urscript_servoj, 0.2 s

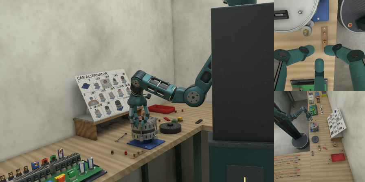R joints -84 25 89 -31 -88 -133, 186 460 154, 0 0 -100, -86 -52 0, 21, tips 0 -19 153, 16 9 152, -16 9 152. Torso joints 822. Base. Camera -1073 107 552, 95 26 -18, 26 -96 -6
servoj([-1.4633, 0.4285, 1.5610, -0.5373, -1.5314, -2.3279])
rq_move(218)
set_thumb([0.000, -0.019, 0.153])
set_index([0.016, 0.009, 0.152])
set_middle([-0.016, 0.009, 0.152])
set_torso([0.822])
set_base([0.000, 0.000, 0.0000])

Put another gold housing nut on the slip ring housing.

servoj([-1.5438, 0.4475, 1.3547, -0.6609, -1.5716, -1.9417])
rq_move(217)
set_thumb([0.000, -0.020, 0.153])
set_index([0.017, 0.010, 0.153])
set_middle([-0.017, 0.010, 0.152])
set_base([0.000, 0.000, 0.0003])
